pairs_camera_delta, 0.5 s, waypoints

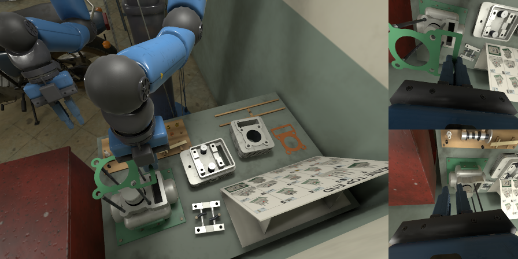R -323 -23 535, 22 80 56, 85 -44 29, 17. L -97 74 435, 0 59 81, 95 -25 18, 8. Base. Camera 714, 1 -54 -84

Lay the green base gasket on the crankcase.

R: position x=+0 y=+0 z=+0 | L: position x=-1 y=+67 z=+102 rotation rx=-0.1 ry=+0.0 rz=+0.0 grip=-8 | base forward=+0 left=+0 turn_left=+0.0
